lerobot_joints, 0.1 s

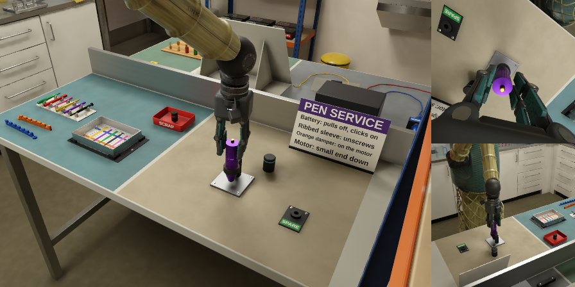R joints 135 -10 -15 88 22 -52 145, 833 -258 124, -1 0 -100, -27 96 0, 38. Torso joints 604. Base. Camera 192 -623 632, 69 45 -56, 55 -84 1
{"j1.pos": 135.1, "j2.pos": -9.6, "j3.pos": -15.1, "j4.pos": 88.3, "j5.pos": 22.4, "j6.pos": -51.5, "j7.pos": 145.4, "grip.pos": 34, "t1.pos": 604.1, "forward.pos": 0.0, "left.pos": 0.0, "turn_left.pos": 0.0}

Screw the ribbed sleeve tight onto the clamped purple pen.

{"j1.pos": 136.2, "j2.pos": -4.9, "j3.pos": -9.7, "j4.pos": 88.4, "j5.pos": 13.8, "j6.pos": -50.0, "j7.pos": 125.0, "grip.pos": 40, "t1.pos": 604.2, "forward.pos": 0.0, "left.pos": 0.0, "turn_left.pos": 0.0}
